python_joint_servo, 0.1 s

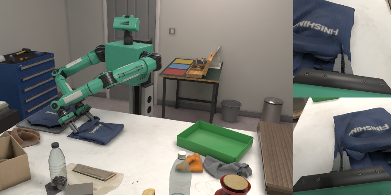R joints 55 43 -88 107 -73 37 -62, 446 -21 841, -15 81 -57, 98 18 -1, 4. L joints 82 -14 -125 41 -87 100 -24, 644 17 842, -12 65 -75, 98 18 0, 6. Torso joints 673. Base. Camera 1718 1290 1687, -78 -52 -35, -56 83 2
right.servo_j([0.956, 0.758, -1.541, 1.871, -1.275, 0.645, -1.088])
right.gripper.move(0.004)
left.servo_j([1.425, -0.248, -2.181, 0.715, -1.521, 1.743, -0.416])
left.gripper.move(0.006)
torso.move(0.673)
base.move(0.000, 0.000, 0.000)

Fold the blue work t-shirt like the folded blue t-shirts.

right.servo_j([0.974, 0.751, -1.553, 1.881, -1.298, 0.643, -1.049])
right.gripper.move(0.001)
left.servo_j([1.441, -0.229, -2.176, 0.755, -1.520, 1.738, -0.397])
left.gripper.move(0.007)
